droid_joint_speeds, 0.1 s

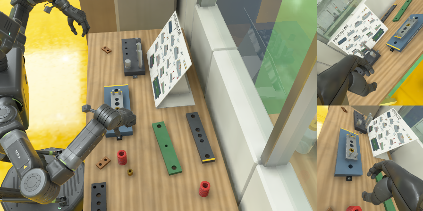R joints 96 73 -68 106 106 -73 -15, 468 -293 133, 0 2 -100, 64 77 1, 44, tips 15 17 124, 23 76 125, 6 76 126, -10 40 66, -22 39 59. L joints 135 78 -86 126 104 -84 27, 371 272 223, 0 0 -100, -90 43 0, 23, tips 15 -28 125, 24 -66 125, 7 -66 125, -10 -40 66, -21 -39 59. Torso joints 198. Base. Camera 384 -1108 1163, 19 65 -74, 97 -26 1

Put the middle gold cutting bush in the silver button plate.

[-0.24, 0.17, 0.12, -0.79, 0.38, -0.37, -1.34, 0.54, 0.000, 0.000, 0.000, 0.000, 0.000, 0.000, 0.000, 0.000, 0.000, 0.000, 0.000, 0.000, 0.000, 0.000, 0.000, 0.00, 0.00, 0.00, 0.00, 0.00, 0.00, 0.00, 0.75, 0.000, 0.000, 0.000, 0.000, 0.000, 0.000, 0.000, 0.000, 0.000, 0.000, 0.000, 0.000, 0.000, 0.000, 0.000, 0.000, 0.000, 0.000, 0.00]
